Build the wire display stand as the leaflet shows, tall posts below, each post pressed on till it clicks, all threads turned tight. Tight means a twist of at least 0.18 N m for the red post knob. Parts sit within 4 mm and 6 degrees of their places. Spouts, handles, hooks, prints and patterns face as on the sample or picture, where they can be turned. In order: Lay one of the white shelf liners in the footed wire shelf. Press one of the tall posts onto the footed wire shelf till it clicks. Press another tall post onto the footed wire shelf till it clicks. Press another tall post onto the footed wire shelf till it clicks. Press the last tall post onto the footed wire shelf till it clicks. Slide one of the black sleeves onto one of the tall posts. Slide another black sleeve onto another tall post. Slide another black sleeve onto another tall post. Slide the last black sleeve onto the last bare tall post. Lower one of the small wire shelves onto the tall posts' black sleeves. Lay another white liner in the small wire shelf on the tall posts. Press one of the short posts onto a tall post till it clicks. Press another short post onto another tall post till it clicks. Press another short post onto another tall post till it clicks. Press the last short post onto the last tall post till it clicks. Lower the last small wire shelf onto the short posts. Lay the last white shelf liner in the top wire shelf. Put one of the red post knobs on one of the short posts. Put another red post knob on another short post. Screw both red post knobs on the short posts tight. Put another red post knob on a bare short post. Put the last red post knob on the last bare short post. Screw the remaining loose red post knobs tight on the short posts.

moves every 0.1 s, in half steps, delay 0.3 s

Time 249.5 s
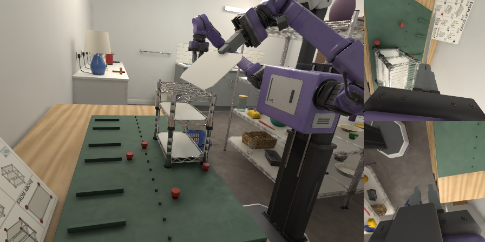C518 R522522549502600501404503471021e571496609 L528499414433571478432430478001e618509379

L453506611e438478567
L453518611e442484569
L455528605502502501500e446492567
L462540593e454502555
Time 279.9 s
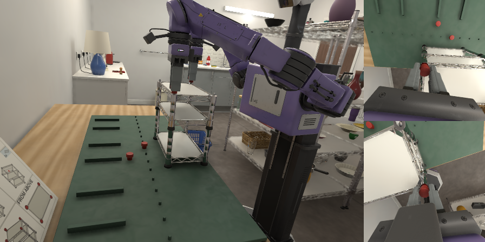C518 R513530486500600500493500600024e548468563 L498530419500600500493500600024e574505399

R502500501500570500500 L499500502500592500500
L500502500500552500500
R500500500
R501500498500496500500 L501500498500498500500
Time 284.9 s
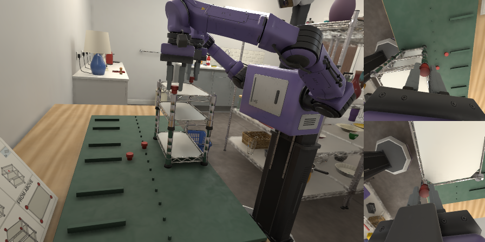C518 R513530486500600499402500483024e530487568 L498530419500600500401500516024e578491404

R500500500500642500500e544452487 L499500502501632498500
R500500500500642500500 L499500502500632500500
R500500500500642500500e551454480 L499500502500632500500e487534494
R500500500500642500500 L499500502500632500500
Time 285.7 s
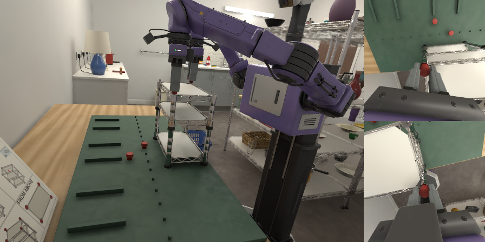C518 R513530486500600500486500599024e545471564 L498530419500600500508500600024e575501400

R500500500500498500500 L500500500500498500500
R502500501500456500500 L500500500500458500500
R503500500500410500500e461530521 L500500500500414500500e507482500
R500500500500376500500 L500500500500382500500
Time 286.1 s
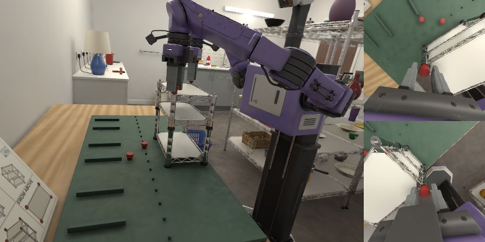C518 R513530486500600500528500596034e550467561 L497530419500600500546500589034e574504400

R499500502500362500500 L500500500500368500500
R499500502500358500500e445552522 L500500500500364500500
R500500500500356500500 L500498500500362500500
R500500500500354500500 L503498500500362500500e511472508
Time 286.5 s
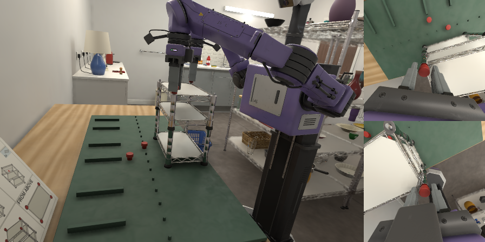C518 R513530486500600500490500600034e545470564 L498530419500600500511500599034e575502400

R500500500500354500500 L500498500500362500500
R500500500500356500500e457552506 L500500500500362500500
R500500500500356500500 L500500500499362502500
R500500500500356500500e460554501 L501500498499362502500
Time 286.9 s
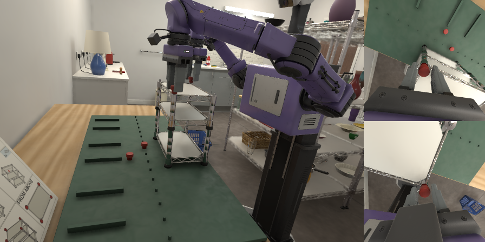C518 R513530486500600500421500561034e537478567 L497530419500600500438500579034e577496401

R500500500500356500500 L501500498500362500500
R500500500500356500500 L501498498500362500500
R500500500500354500500e467550494 L500498500500362500500e508476520
R500500500500354500500 L500498500500362500500
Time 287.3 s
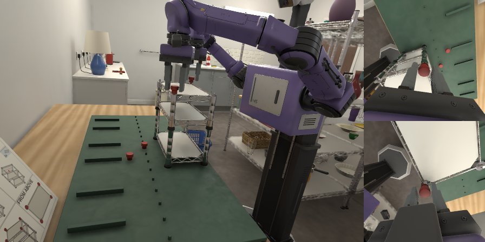C518 R513530486500600500401500484034e530487568 L497530419500600500401500512034e578491404

R500500500500354500500e470554491 L500500500500362500500
R500500500500356500500 L500500500500362500500
R500500500500356500500 L500500500500360500500
R500500500500356500500e476550486 L500498500500362500500
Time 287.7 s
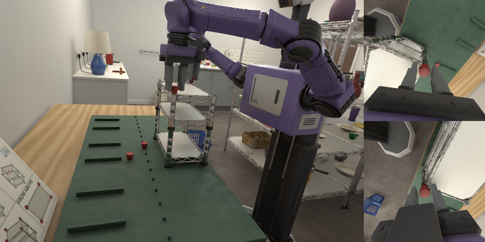C518 R513530486500600500445500417034e525495567 L498530419500600500421500439034e580487407

R500500500500356500500 L500498500499362502500
R500500500500356500500e485532490 L500500500499362502500e505482523
R500500500500362500500e493516495 L500500500500368500500
R500500500500400500500 L501500498500404500500
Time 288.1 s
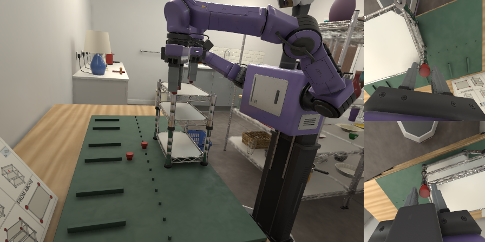C518 R513530486500600500523500403034e521503565 L497530419500600500487500401034e581483412

R500500500500444500500
L503500500500480500500
R500500500500494500466 L500500500500494500466
hold
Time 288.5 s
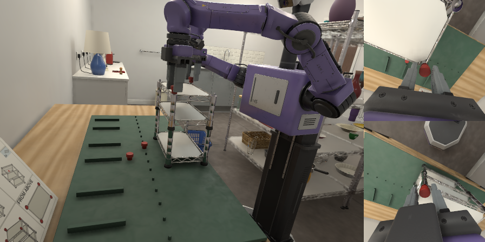C518 R513530486500600500584500445034e519507564 L497530419500600500556500417034e581481416

hold
hold
hold
hold
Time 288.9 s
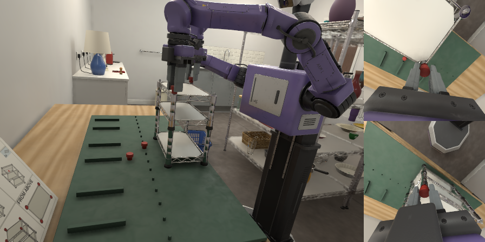C518 R513530486500600500588500453024e519507564 L498530419500600500563500423024e581481416

R500500500500546500500 L500500500500542500500
R500500500500592500500 L500500500500586500500
R500500500500626500500 L500500500502620501500
R500500500500638500500e524450514 L500500500502632501500
R500500500500644500500 L500500500501634498500
R500500500500644500500e526452511 L499500502501636498500e495522469
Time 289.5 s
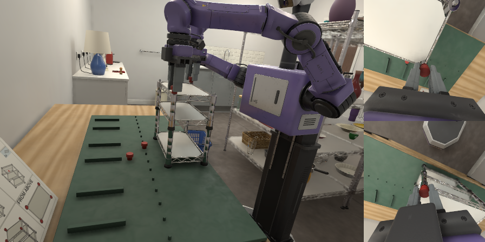C518 R513530486501600500571500430024e520505565 L498530419500600499540499409024e581481415

R500500500500646500500 L499500502501636498500
R500500500500644500500e530452506 L499500502503636500500
R500500500500644500500 L499500502503636500500
R500500500500644500500e532454503 L499500502503636500500
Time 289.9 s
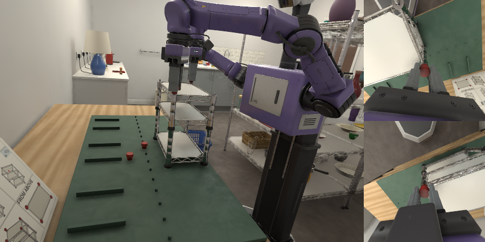C518 R513530486500600500499500400024e524497567 L498530419500600499466499406024e581484411

R500500500500646500500 L499500502503636500500
R500500500500646500500 L499500502501636498500e491530479
R500500500500644500500 L499500502501636498500
R500500500500644500500e542452493 L499500502501636498500
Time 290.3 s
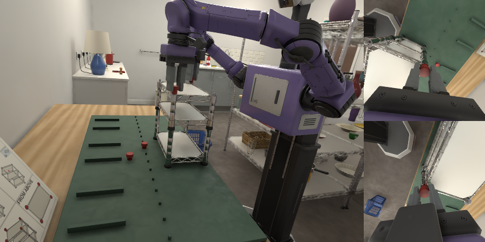C518 R513530486500600500426500432024e529489568 L498530419500600499410500456024e580487407

R500500500500644500500 L499500502501636498500
R502500501500646500500e544452487 L499500502501636498500
R502500501500646500500 L499500502501636498500e488534486
R502500501500644500500 L499500502500636500500
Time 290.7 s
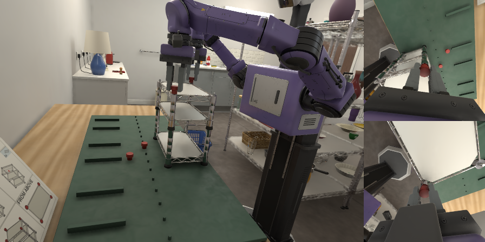C518 R513530486500600500400500508024e535480567 L498530419500600500405500531024e578492403

R502500501500644500500 L499500502500636500500
R502500501500644500500e549462476 L499500502500636500500e487536494
R502500501500646500500e532478483 L500500500500636500500
R502500501500638500510e514490490 L500500500500628500510
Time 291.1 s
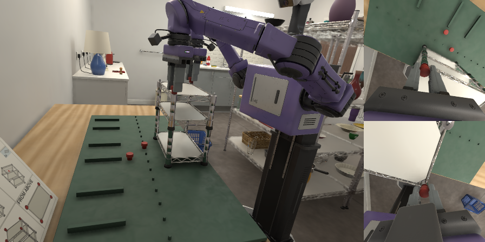C518 R513530486499600500438500578024e543472565 L498530419500600500453500588024e577497401

R502500501500600500500 L500500500500592500500
L502500501500552500500
L502500501
R500500500500498500500 L500500500500500500500
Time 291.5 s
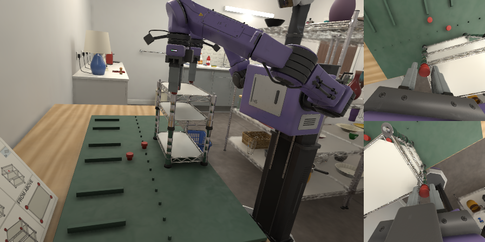C518 R513530486500600500512500599034e549467562 L497530419500600500525500597034e575502400

R500500500500456500500e476518513 L500500500500458500500
R500500500500410500500 L499500502500414500500
R500500500500376500500e444546527 L500500500500380500500
R500500500500362500500 L500500500500366500500
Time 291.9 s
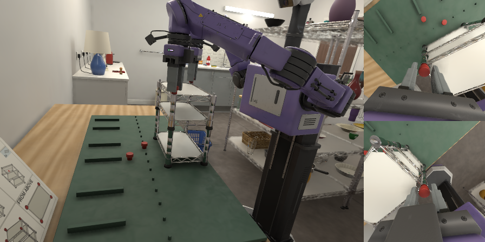C518 R513530486499600500525500597034e550467561 L498530419500600500537500593034e574504399

R500500500500356500500 L500498500500362500500e511470508
R500500500500356500500 L500498500500362500500
R500500500500356500500e451554514 L500498500500360500500
R500500500500356500500 L500500500500360500500
